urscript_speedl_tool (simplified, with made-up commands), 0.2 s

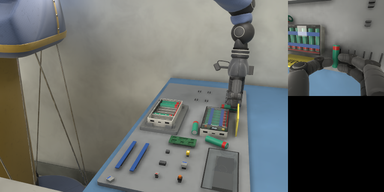R 323 407 946, -6 98 -20, 30 21 93, 11, tips 0 -19 159, 15 15 160, -15 15 160. Base. Camera 433, 0 36 93, 100 0 0

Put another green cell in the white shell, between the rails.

speedl(in_tool([0.019, -0.035, -0.099, -0.03, -0.07, -0.28]), a=5)
rq_move(255)
set_thumb([0.000, 0.000, 0.000])
set_index([0.000, 0.000, 0.000])
set_middle([0.000, 0.000, 0.000])
set_base([0.000, 0.000, 0.00])
